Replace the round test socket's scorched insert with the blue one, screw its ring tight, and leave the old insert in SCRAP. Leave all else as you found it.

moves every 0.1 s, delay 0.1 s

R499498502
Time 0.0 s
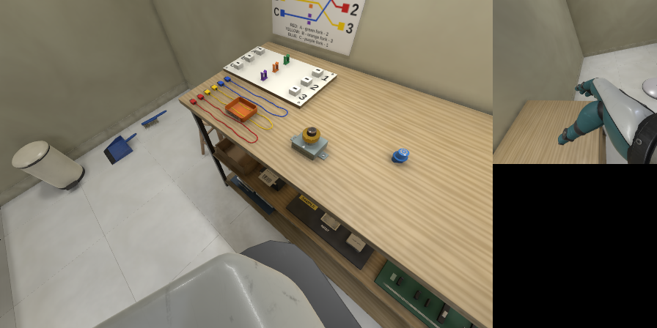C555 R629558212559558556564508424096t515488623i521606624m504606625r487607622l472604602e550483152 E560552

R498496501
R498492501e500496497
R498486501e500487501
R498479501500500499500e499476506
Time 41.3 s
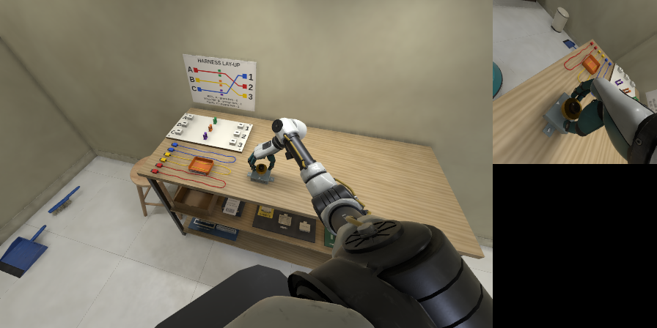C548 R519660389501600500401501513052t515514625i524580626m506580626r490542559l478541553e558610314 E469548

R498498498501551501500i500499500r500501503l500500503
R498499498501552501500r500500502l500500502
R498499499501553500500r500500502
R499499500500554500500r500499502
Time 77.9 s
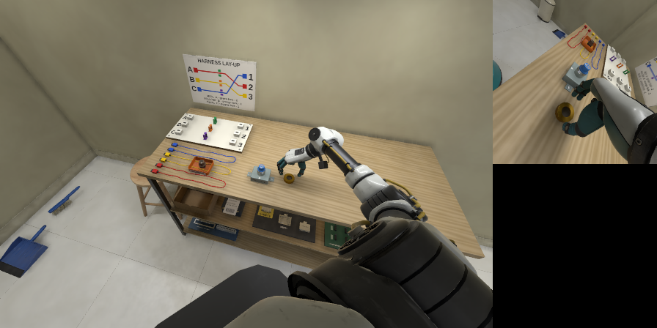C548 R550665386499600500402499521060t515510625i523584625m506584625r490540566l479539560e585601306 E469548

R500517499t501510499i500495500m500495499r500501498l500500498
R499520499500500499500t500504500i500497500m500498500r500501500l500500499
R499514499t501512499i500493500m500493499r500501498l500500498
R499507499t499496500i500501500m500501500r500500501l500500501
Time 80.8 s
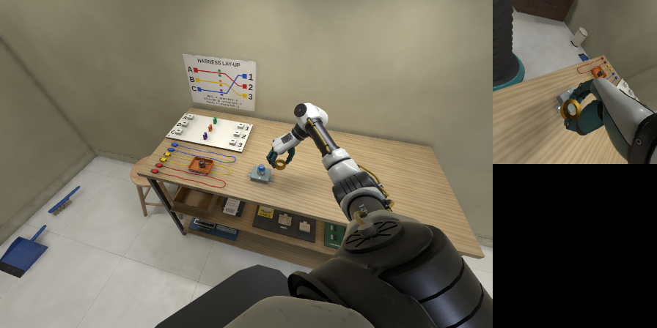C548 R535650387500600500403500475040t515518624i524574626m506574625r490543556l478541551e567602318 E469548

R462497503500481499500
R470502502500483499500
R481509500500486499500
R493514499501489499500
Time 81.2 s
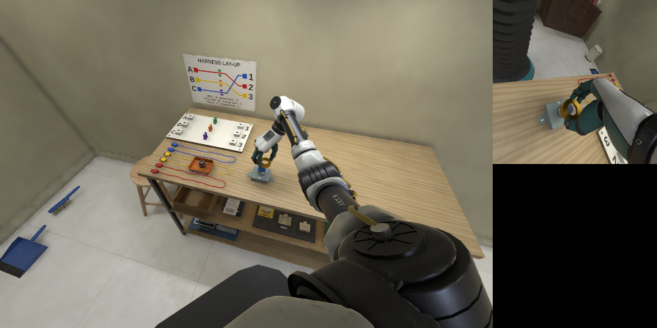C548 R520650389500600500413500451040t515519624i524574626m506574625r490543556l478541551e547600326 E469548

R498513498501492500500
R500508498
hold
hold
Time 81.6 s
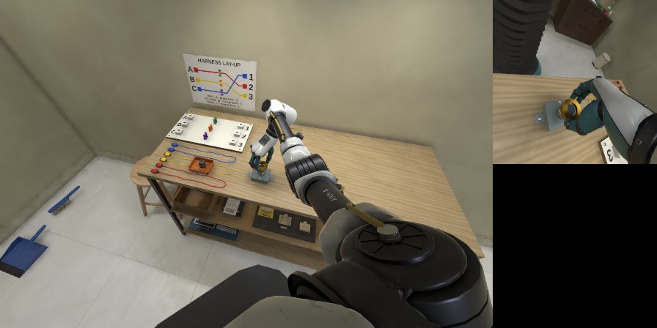C548 R518656389500600500419500441040t515519624i524574626m506574625r490543556l478541551e540597329 E469548

hold
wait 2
R500498497
hold
R500498497
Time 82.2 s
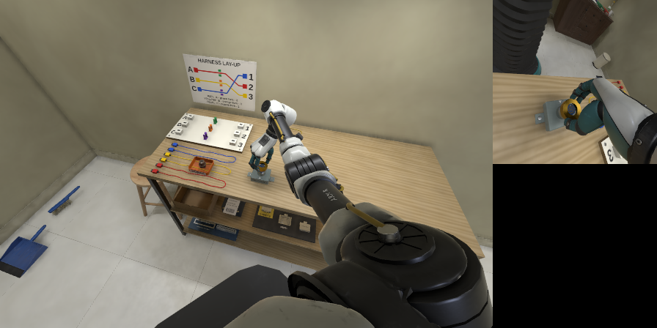C548 R518656389500600500419500441040t515519624i524574626m506574625r490543556l478541551e540597328 E469548

hold
hold
R499498498
R499499498
R499500498
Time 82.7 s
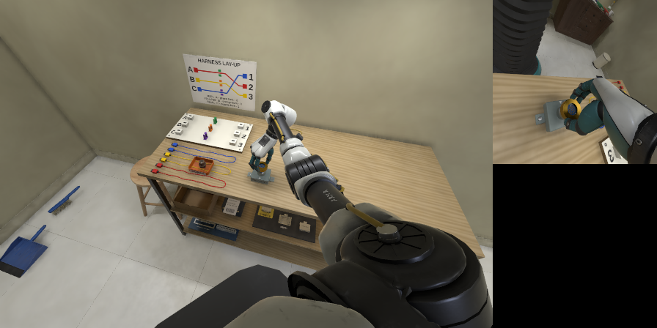C548 R518656389500600500419500441040t515519624i524574626m506574625r490543556l478541551e540598328 E469548

R499501498
R499502498
R500501498
R500500498
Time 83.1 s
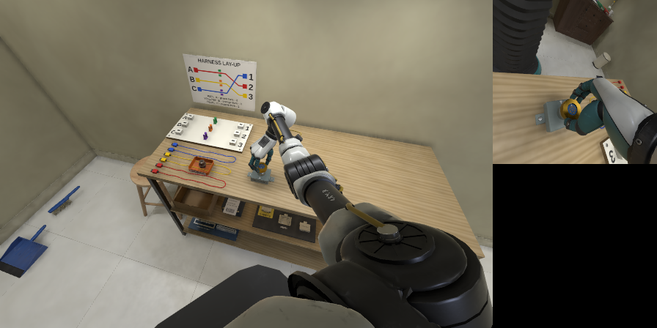C548 R518657389500600500419500441040t515519624i524574626m506574625r490543556l478541551e540597328 E469548

hold
hold
hold
R500500498
R500502498
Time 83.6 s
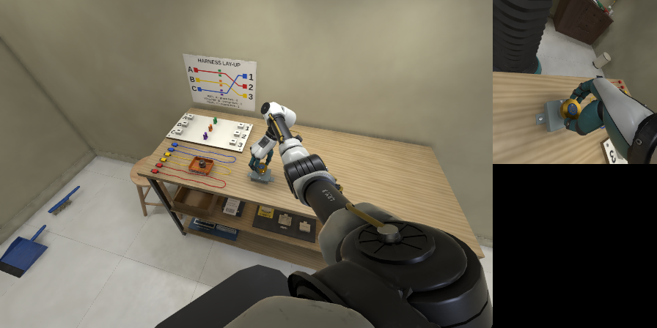C548 R518658389500600500419500441040t515519624i524574626m506574625r490543556l478541551e539597328 E469548

R500504498
R500503498500502500500
R500501498500511500500
R501500498500523500500
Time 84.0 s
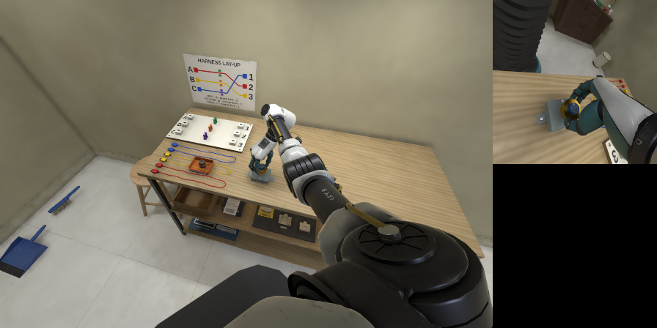C548 R518660389500600500418500443040t515518624i524574626m506573625r490543556l478541551e539597329 E469548

R501500498500535500500t501522495i498488497
R501500498500543500500m501489497
R500499498500549500500i498487497
R500499498500552501500t502523495
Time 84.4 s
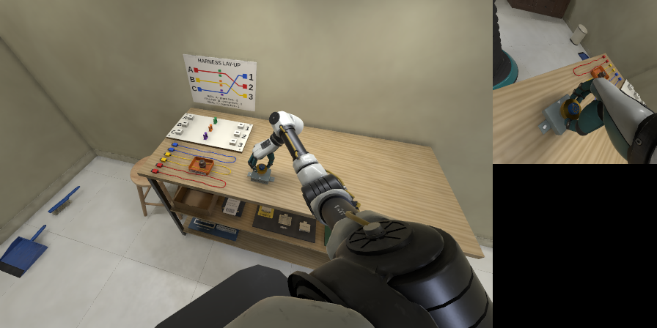C548 R518660389501600500401501488040t514519624i524574625m506574625r490543556l478541551e552607319 E469548

R500499497501552501500
R500499497501552501500
R499500497500552501500
R499500498500552501500
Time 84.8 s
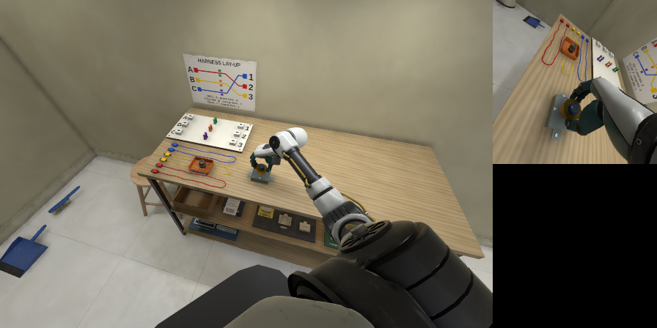C548 R518660389501600500417501556040t514519624i524574625m507574626r490543556l478541551e565616304 E469548

R499500498500553500500
R499500498501554500500t505522495
R499500498501555500500
R499500498500555500500
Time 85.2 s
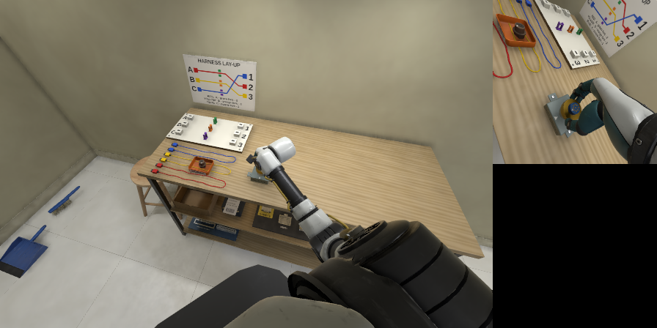C548 R518660389500600500475500597040t514519624i524574625m507574626r490543556l478541551e556624294 E469548

R499500498500555499500
R499500498500555499500
R499500498500556499500
R499500498500555500500
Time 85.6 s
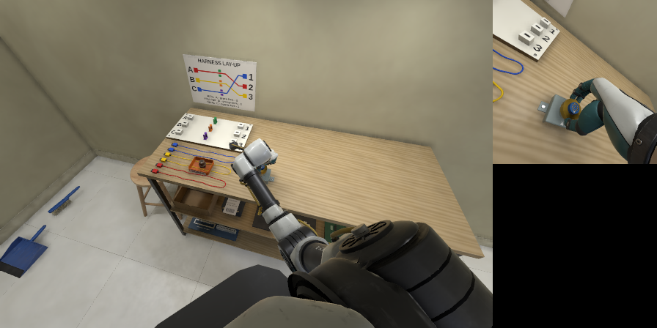C548 R519660389500600500547500588040t515519624i524574625m507574626r490543556l478541551e537627293 E469548

R499500498500555500500
R499500499500555499500
R499500499500555499500
R499500499500556499500
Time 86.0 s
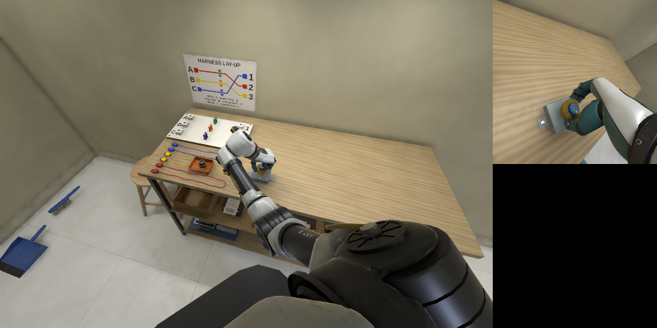C548 R518660389500600500595500532040t515519624i524574625m507574626r490543556l478541551e522620303 E469548

R500500498500552500500
R500500498500543500500
R500500498499529500500t505523495i497487497m499488496
R500499499499515500500
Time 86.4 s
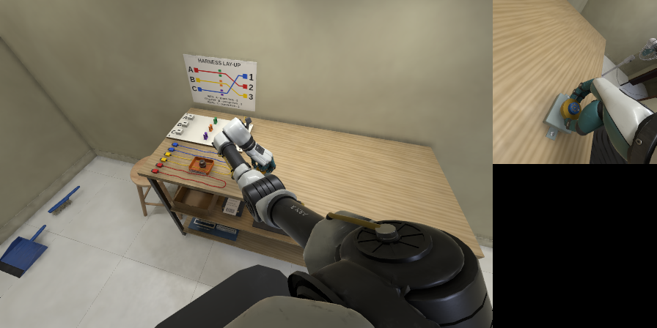C548 R519660389500600501595500469040t515519624i524574625m507574626r490543556l478541551e514605318 E469548

hold
Rt503524494
Rt503525494i498486497m501488496
R500500499t502520496i499489498m501490497
Rt501508499i499496499m500496499
R500499499500499500500t500499500i500501500m500501500
R500498499500490500500t500497500i500503500m500503500
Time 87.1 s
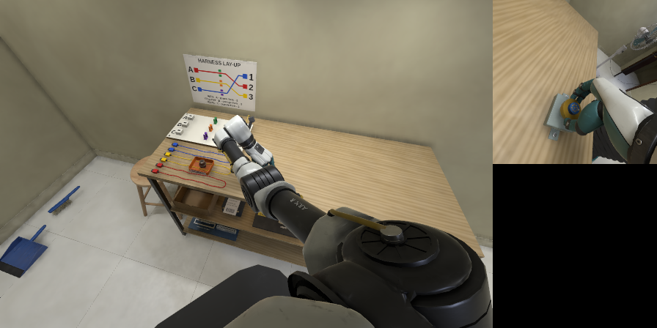C548 R519660389500600500592500462041t516518624i524574625m506573625r490543556l478541551e512600322 E469548

R501498498500478500500t500496500i500504500m500504500
R500499498501464500500
R500499498501453500500m500503500
R500498498501447499500r500500503l501498503
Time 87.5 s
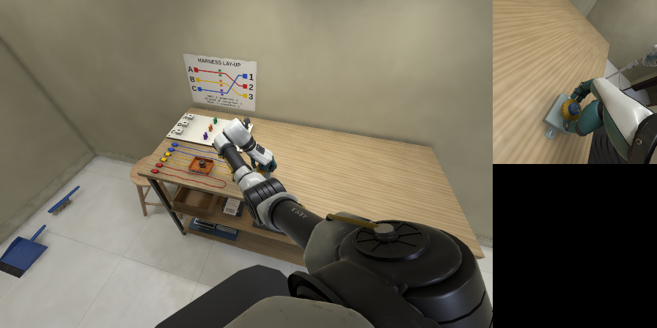C548 R519660389499600500599500488049t516514624i523578625m505578625r490543556l478541551e515609314 E469548

R500498498500446499500t499500500r500498506l500498505
R499498498500445499500m501500500r500496505l500499504
R499498499500446500500r500498505l500500502
R500498499501446500500r500499505l500500502
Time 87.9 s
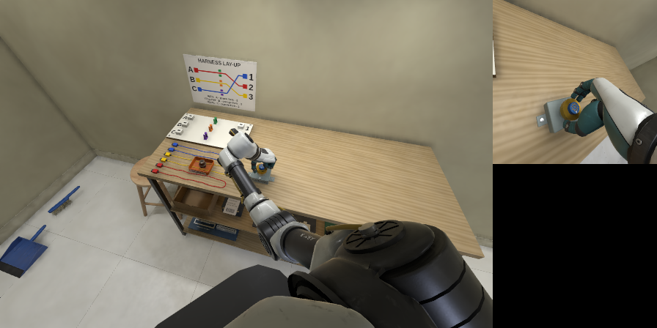C548 R519660389500600499581500558051t516514624i523579625m506579625r490541561l478539555e525623299 E469548

R500499499501446500500r500501503
R500499498500445500500r500500502
R499498499500445500500l501500502
R499498499500445501500
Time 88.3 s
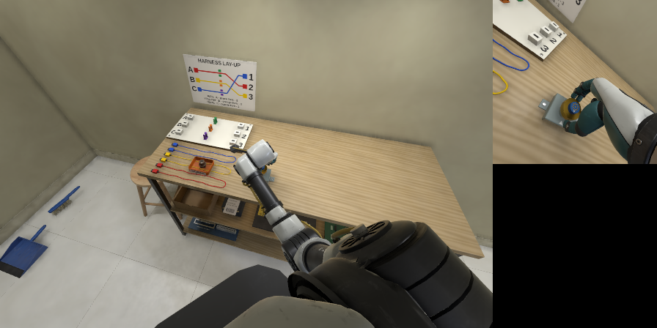C548 R519660389501600500520500598050t515514624i523579625m507579625r490540565l478539557e542627291 E469548

R499498499500446501500
R500498499499447501500l500500501
R500498500499448501500
R500498500499448501500
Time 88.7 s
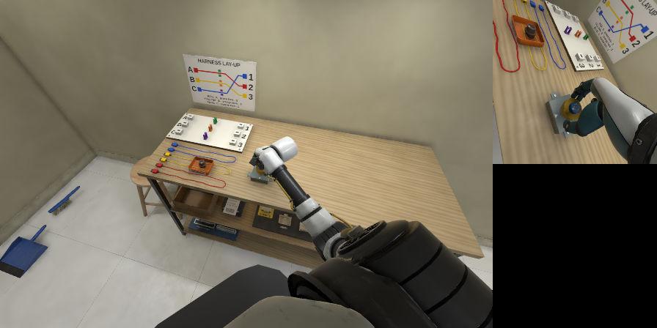C548 R518660389502600500448501585050t515514624i523579625m507579625r490540566l479539559e560622295 E469548

R500498500499449501500
R500498500499448501500
R500498500499448501500
R499498499499449501500
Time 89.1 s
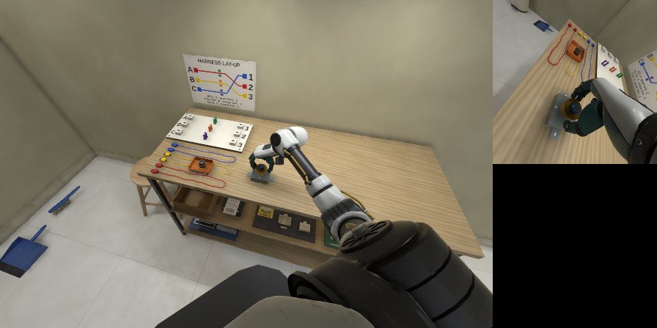C548 R518660389502600501405501531050t515514624i523579625m507579625r490540566l479539559e563614307 E469548

R499497499499451500500
R499497499499455500500t500505500i500495500m500495500
R499497499499461500500
R499497497499471500500t500505500i500499500m500495500
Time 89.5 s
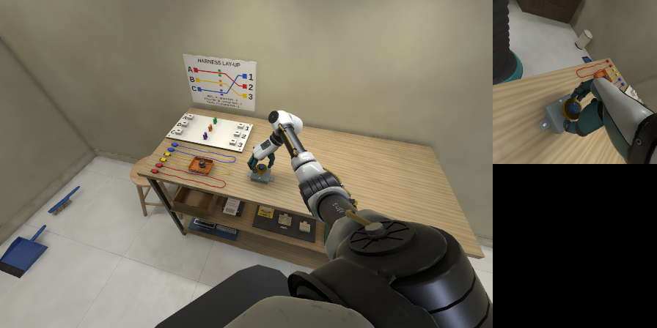C548 R518660389500600501407501464049t515515624i523578625m507578625r490540566l479539559e547604323 E469548

R500498497500484499500t500504500i500502500m500500499
R501499497500499499500t500509499i500496500m500496499
R501499497500516500500t501521495i499489498m500490497r500500497l500500498
R501499497500529500500t502531491i499483497m499484495
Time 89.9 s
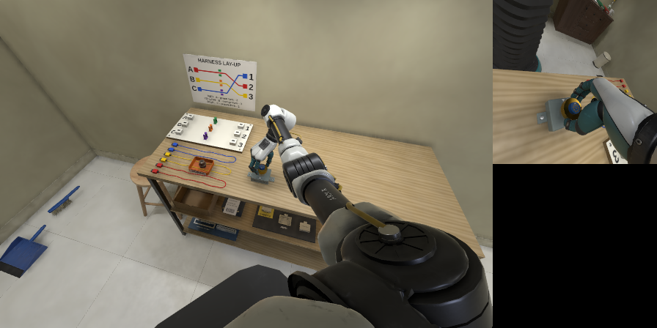C548 R519661389500600500418500443044t515518625i524577625m506576625r490540566l479539559e539597328 E469548

R500499497500539500500t503530491r500500497l501500497
R500498498500545500500t505530491i498484497m499482495r500500497
R499498498500549501500m500483495r500500497l501501498
R499498498500551501500t505528492r500500497l500500498
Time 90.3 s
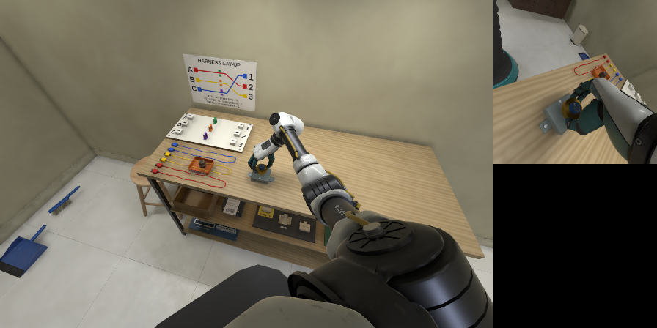C548 R519661389501600500401501487040t514521624i524575625m505575625r490540562l479539556e554608317 E469548

R499498497500552501500t504527493i498485497m500485496r500500497l500500498
R499498497500552501500t504525493i499487497m500486496l500500498
R499498498501553501500t503522495i499488498m500487497r500501498l500501498
R499498498501553500500t503521495l500501498
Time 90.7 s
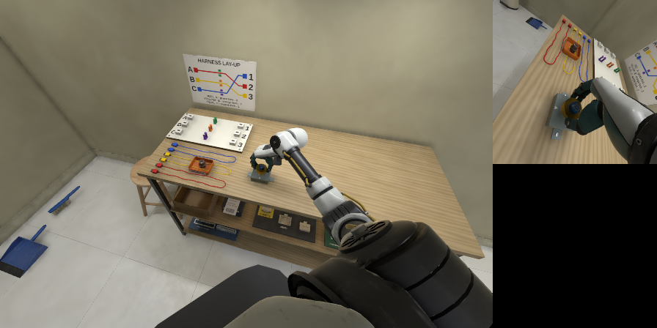C548 R518661389501600499416501554040t514520624i524575625m505575625r490540559l479540554e565616303 E469548

R498498498501555500500t503520495i498489498m500488497r499501498l500501498
R499499499500555500500r499501499
R499499499500557500500l500501499
R499499499500558499500t503521495i499488497m500487496r500502499
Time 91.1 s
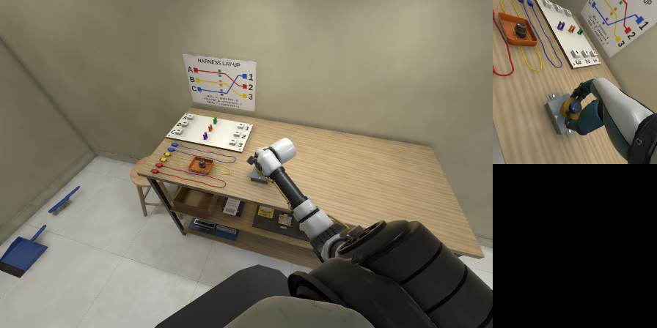C548 R518661389500600500474500597040t515520624i524576625m506575625r490541557l478541551e555625292 E469548

R499499499500559499500
R499499499500560499500t501523494i498487497
R499499499500560499500t501524494i498487498
R500499499500560499500t501526493i498486497m500487496
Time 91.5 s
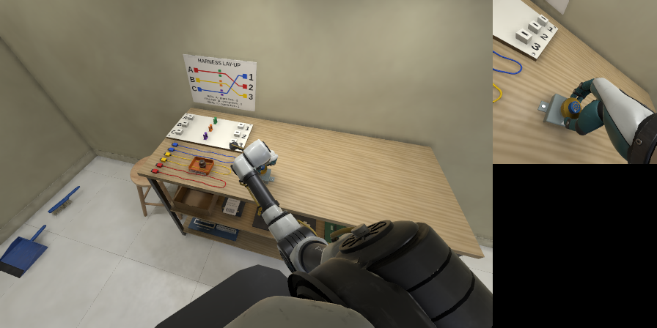C548 R519661389499600500551501586040t516520624i524575625m506574625r490543556l478542551e534627293 E469548

R500499499500560499500
R500499499500560500500
R500499499500558500500
R501498499500550500500
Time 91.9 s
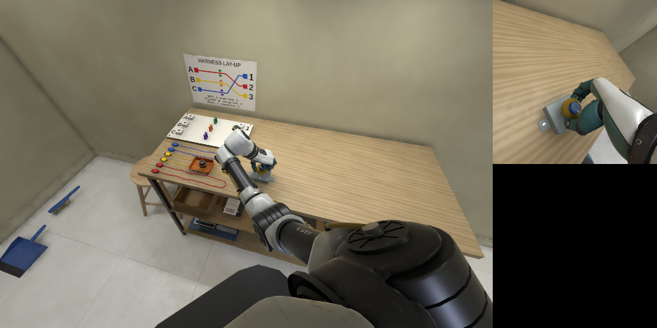C548 R519661389500600500598500520040t516519624i524575625m506574625r490543556l478542551e519616307 E469548

R501498498500539499500
R501498498500522500500
R501498498500509500500i499488498m500488497
hold
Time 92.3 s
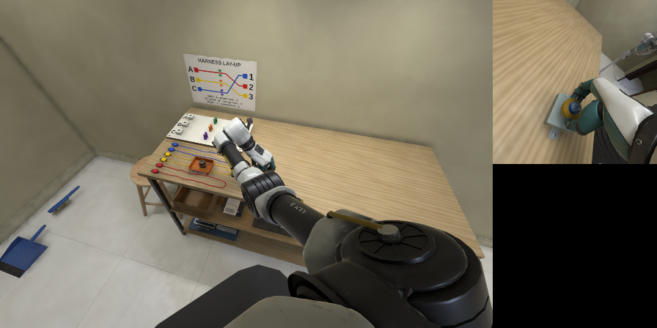C548 R519661389500600500594500466040t515519624i524574625m506574625r490543556l478542551e513602319 E469548

hold
Rt503525494
Rt501514497i499494499m500494498
R501498498t500501500i500499500m500499500
R501497498500494500500t500498500i500502500m500502500
R500497499500482500500t500497500i500504500m500504500
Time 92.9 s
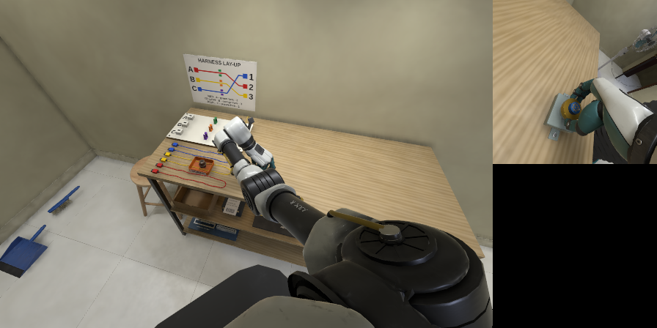C548 R519661389500600500593500464042t515517624i524574625m506574625r490543556l478542551e513602320 E469548

R499498499500467500500t500497500i500505500m500505500
R499499499500454500500i500503500m500503500
R500499498501445500500r500499501l500499501
R500498498501441500500r500497503l500500503
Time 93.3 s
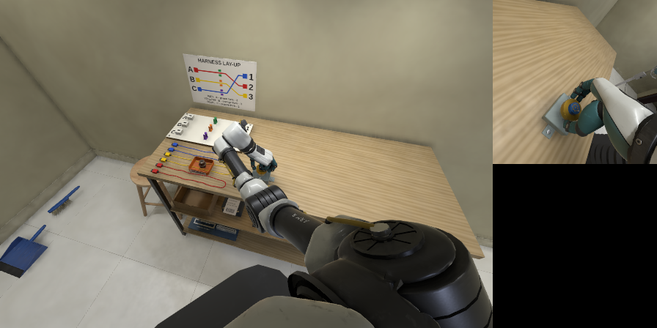C548 R519661389500600499600500503050t515514624i524579625m506579625r490543556l478542551e517612311 E469548

R500498498501441500500t500501500m500501500r500498506l500499503
R499498499501441500500r500499504l501498506
R499498499501441500500r500500503
R499498499501440500500r500500502l500500503
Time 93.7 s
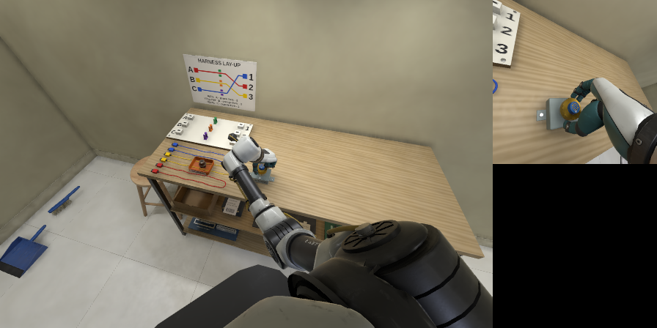C548 R519661389500600500567500574051t515514624i524579625m506579625r490540561l478540555e530625296 E469548

R499498499500441500500r500500502l500500502
R499498499500442500500r500500502
R499498500500443501500r500500502
R499498499500444501500r500500502l501500501
